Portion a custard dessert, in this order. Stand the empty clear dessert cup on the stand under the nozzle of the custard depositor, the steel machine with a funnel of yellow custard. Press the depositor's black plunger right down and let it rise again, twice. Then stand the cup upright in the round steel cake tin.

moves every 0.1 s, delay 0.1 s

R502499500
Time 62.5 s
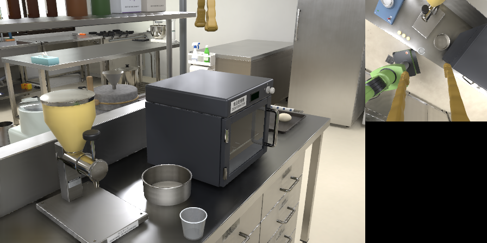C520 R511518450500600500485500599096e580470328

R503505500500500501500
R504514498500501504500
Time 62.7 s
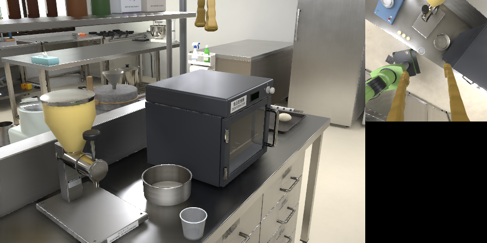C520 R511518450500600500485500599096e580470327

R507526496500502507500
R509537495500503509500
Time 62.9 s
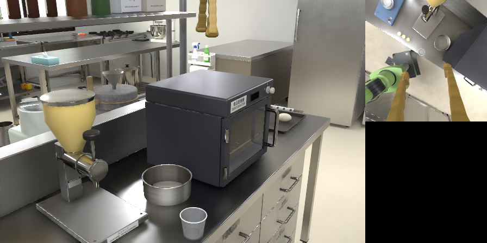C520 R512522449496600500486499599096e581470326

R510545494500504511500
R510549492499505513500
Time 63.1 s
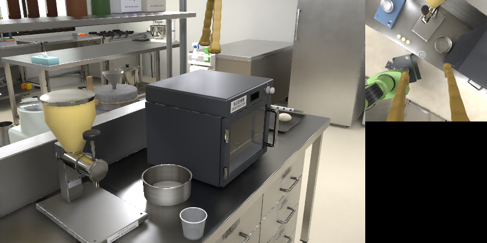C520 R514531448489599500488498599096e582470321

R511551492499505513500
R512551493500504513500
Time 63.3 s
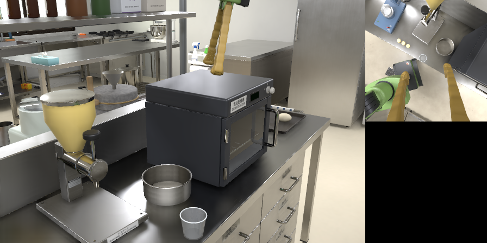C520 R515543446479598500492498600096e583471316

R512551492500504513500
R511551492500505512500
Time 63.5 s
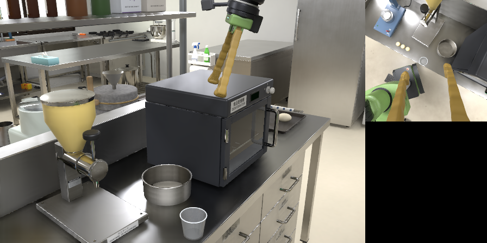C520 R518554445469595502496497600096e583472312

R511551492500505512500
R511550492500504512500
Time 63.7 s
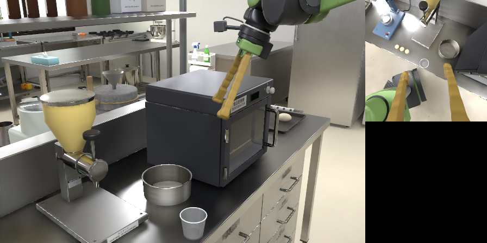C520 R520565443460592503500497600096e582473309

R511550493499504512500
R510551493499504512500
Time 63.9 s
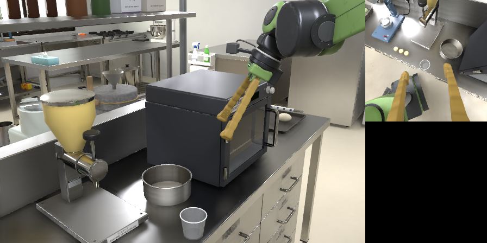C520 R522577441451587504503497600096e580473309

R508550493499504511500
R504548494500504510500
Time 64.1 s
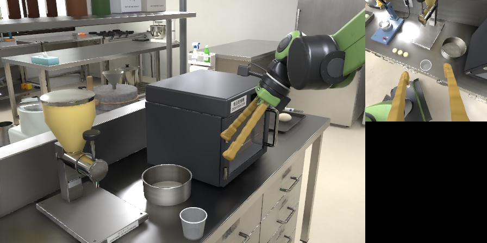C520 R523588440443582506507498600096e578472313

R500546496500503508500
R496544497499502507500
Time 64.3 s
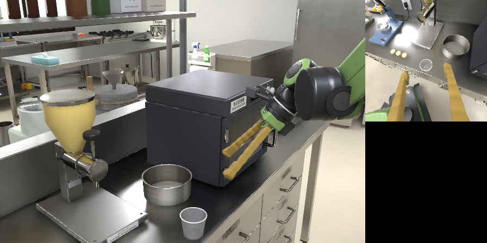C520 R524599438437577508510498599096e576470321

R492542498499502506500
R487539499499502504500
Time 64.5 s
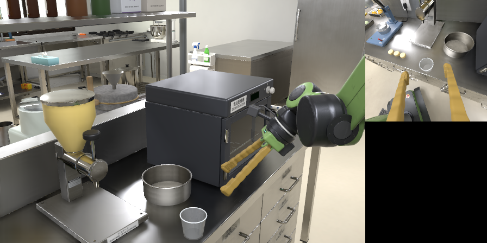C520 R522609438432573509512499599096e575469333

R484535500499501502500
R485526502499500501500
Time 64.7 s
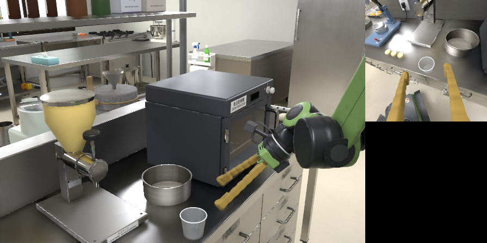C520 R518617438430571510513499599096e575470346

R489515502
R495507500
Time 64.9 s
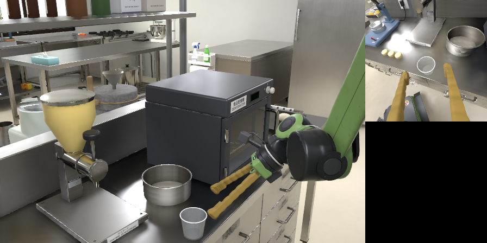C520 R515622438430570510514500599096e573471357

hold
R502499500500500500500
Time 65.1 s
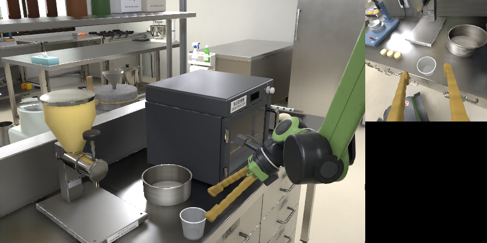C520 R514624438430571510513500599096e573471360

R501499501
R500500501500500500497
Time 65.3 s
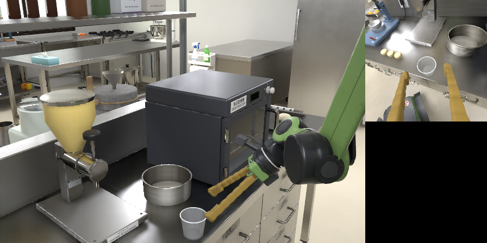C520 R514623438430571510513500599096e573471360

R497504502
R493510502500500500492
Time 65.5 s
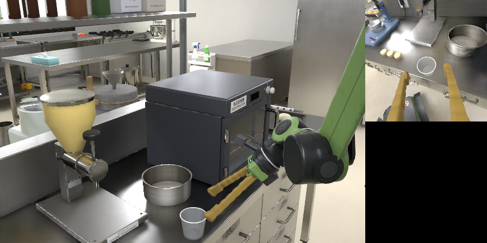C520 R514624438430571510513500599096e573471360

R488515503
R484517503500500500494
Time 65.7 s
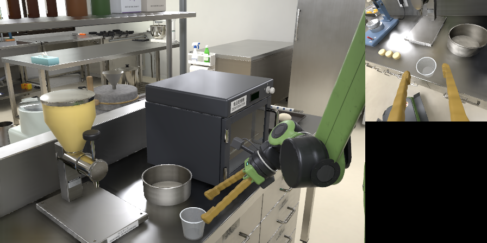C520 R511627439430571510514500599088e572472363

R483518504
R485518503499500500496
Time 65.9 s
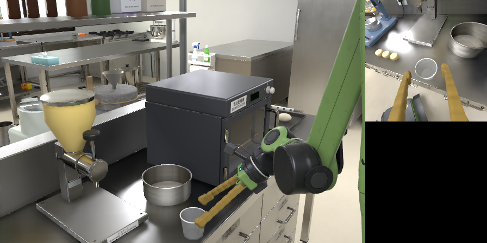C520 R507631439430571510514499599082e570474370

R488514503
R492510502500500500483
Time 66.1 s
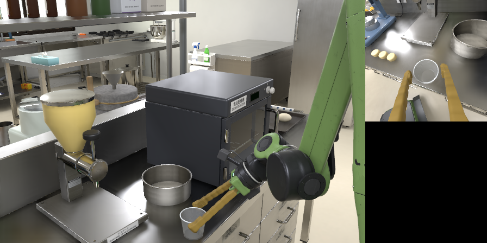C520 R504635440430571510514500599080e567476377

R496505500
R499502501
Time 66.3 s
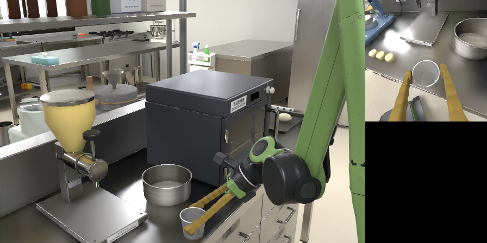C520 R502636440430571510514500599072e565477380

hold
hold
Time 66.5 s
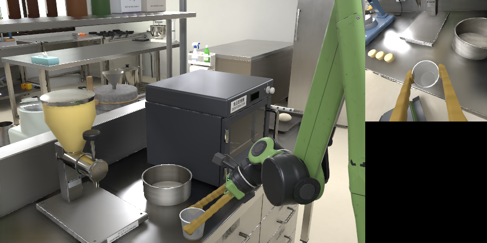C520 R502637440430571510514500599066e565478381

hold
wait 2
R501491501
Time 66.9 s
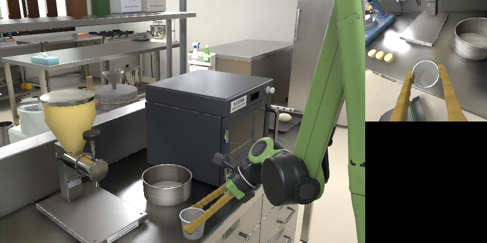C520 R502637440430571510514500599065e565478381

R500482501
R495474499500502500500
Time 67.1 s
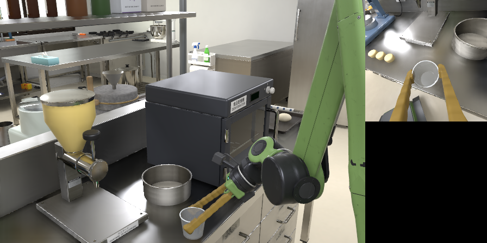C520 R501635441430571510514500599065e565477379

R487472500500506500500
R475479499500511501500
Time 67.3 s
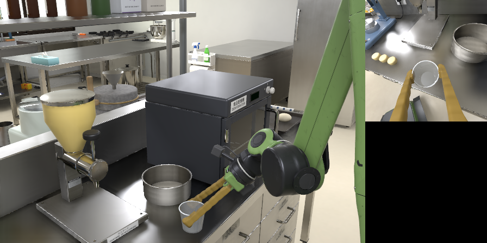C520 R500630441431571510515500599065e567474371

R466490499501514501500
R461499499501516501500
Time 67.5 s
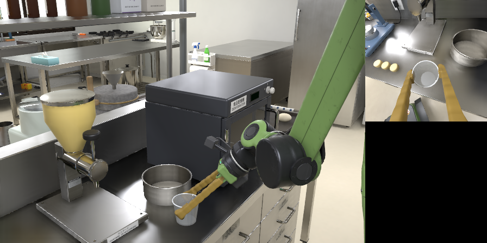C520 R495625440432571515522500598065e567472362

R460502498500517501500
R459504499500518501500
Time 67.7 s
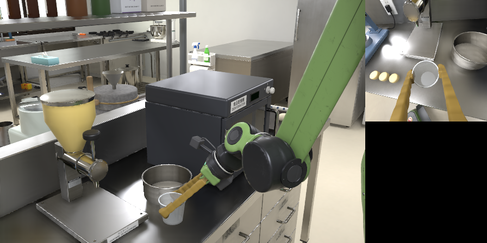C520 R486625440434572524533500594065e565471359

R459504498501517501500
R462504498501516502500
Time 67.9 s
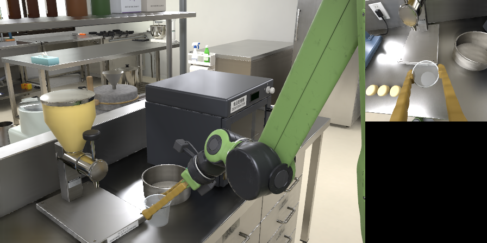C520 R477626440438572532546500589065e562472358

R465503499500514502500
R473502499500511501500
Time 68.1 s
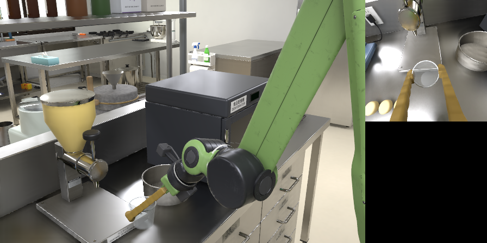C520 R468627439442571540557499582065e557473359

R482501500500507501500
R492500500500504501500
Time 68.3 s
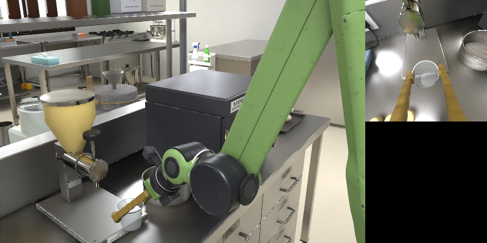C520 R462628439446571545564499577065e552473359

hold
hold
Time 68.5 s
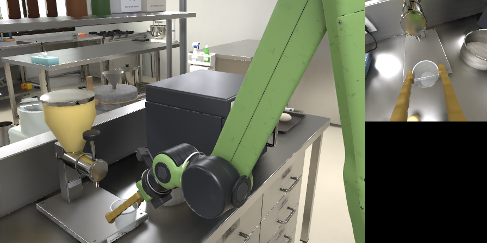C520 R459628439447571547566499575065e551474360

hold
hold
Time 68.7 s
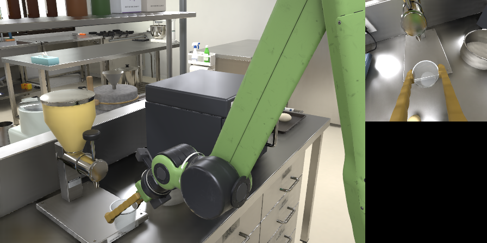C520 R459628439447570547567500575065e551474360

hold
R502499501
R503499501
hold
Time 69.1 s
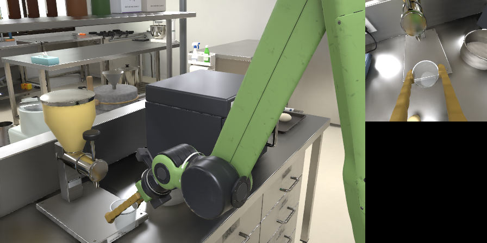C520 R459628439447570547566500575065e551474360

R502499501
hold
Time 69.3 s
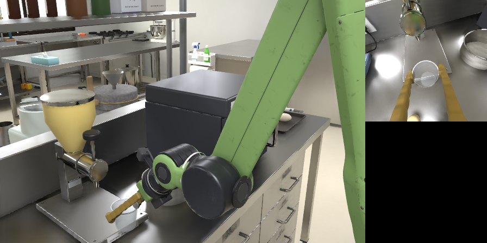C520 R460628439447570547566500575065e551474360

hold
R495499506
R487499512
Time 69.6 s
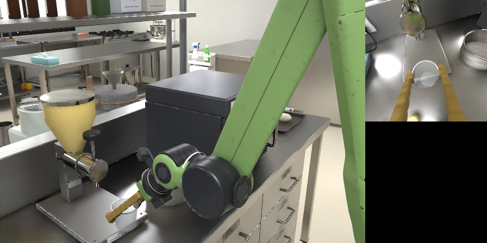C520 R460628439447570547566500575065e551474360

R480500518
R477499521
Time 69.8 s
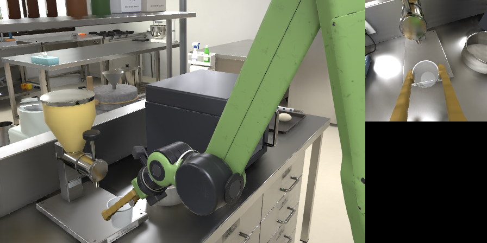C520 R456628442447570547566500575065e549474361

R474499523
R474499522
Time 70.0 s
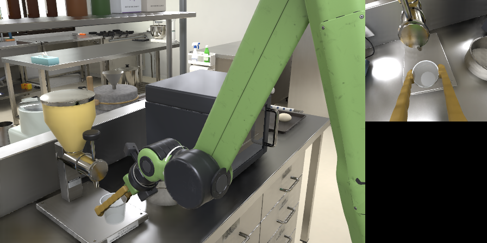C520 R450628447447571547566500575065e546475364

R476500521
R480500519
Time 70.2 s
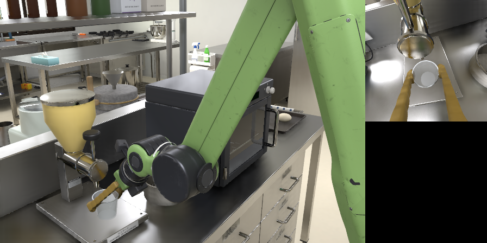C520 R444628452447571547566500575065e543477366

R487502513
R494504506
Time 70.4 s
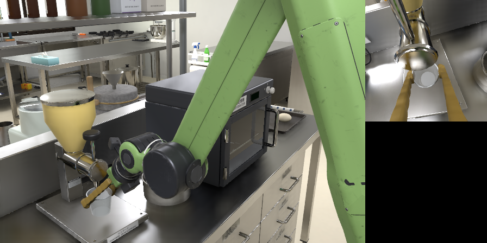C520 R440628455447571547566500575065e540479369

R498506503
R500506501
